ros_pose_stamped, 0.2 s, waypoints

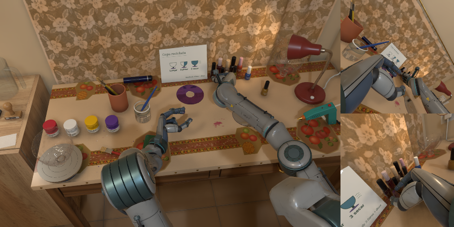R 853 -2 796, 76 42 -51, 47 -88 -2, 5, tips 15 31 122, 16 64 122, 6 36 87, -8 31 78, -18 32 70. L 561 164 884, 42 -91 -2, -91 -42 1, 35, tips 15 -23 122, 24 -72 123, 6 -72 123, -9 -32 78, -18 -32 70. Camera -84 227 1654, 65 -1 -76, -4 -100 -2
right_pose: {position: {x: 0.8532, y: -0.0018, z: 0.7957}, orientation: {x: -0.843, y: -0.205, z: -0.480, w: 0.131}}
right_gripper: {position: 0.0046}
right_thumb: {thumb_x: 0.0151, thumb_y: 0.0305, thumb_z: 0.1224}
right_index: {index_x: 0.0158, index_y: 0.0641, index_z: 0.1224}
right_middle: {middle_x: 0.0064, middle_y: 0.0362, middle_z: 0.0868}
right_ring: {ring_x: -0.0084, ring_y: 0.0314, ring_z: 0.0780}
right_little: {little_x: -0.0183, little_y: 0.0324, little_z: 0.0700}
left_pose: {position: {x: 0.5606, y: 0.1643, z: 0.8838}, orientation: {x: 0.603, y: -0.379, z: 0.589, w: 0.381}}
left_gripper: {position: 0.0346}
left_thumb: {thumb_x: 0.0148, thumb_y: -0.0226, thumb_z: 0.1221}
left_index: {index_x: 0.0237, index_y: -0.0723, index_z: 0.1231}
left_middle: {middle_x: 0.0064, middle_y: -0.0721, middle_z: 0.1227}
left_ring: {ring_x: -0.0086, ring_y: -0.0316, ring_z: 0.0784}
left_little: {little_x: -0.0185, little_y: -0.0324, little_z: 0.0702}

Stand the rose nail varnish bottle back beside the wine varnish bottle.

right_pose: {position: {x: 0.8432, y: -0.0076, z: 0.8019}, orientation: {x: -0.843, y: -0.205, z: -0.480, w: 0.131}}
right_gripper: {position: 0.0042}
right_thumb: {thumb_x: 0.0153, thumb_y: 0.0307, thumb_z: 0.1225}
right_middle: {middle_x: 0.0064, middle_y: 0.0361, middle_z: 0.0869}
right_ring: {ring_x: -0.0084, ring_y: 0.0314, ring_z: 0.0778}
right_little: {little_x: -0.0181, little_y: 0.0326, little_z: 0.0706}
left_pose: {position: {x: 0.5606, y: 0.1641, z: 0.8839}, orientation: {x: 0.603, y: -0.379, z: 0.589, w: 0.381}}
left_gripper: {position: 0.0349}
left_thumb: {thumb_x: 0.0149, thumb_y: -0.0221, thumb_z: 0.1218}
left_middle: {middle_x: 0.0065, middle_y: -0.0724, middle_z: 0.1227}
left_ring: {ring_x: -0.0089, ring_y: -0.0310, ring_z: 0.0775}
left_little: {little_x: -0.0177, little_y: -0.0327, little_z: 0.0701}
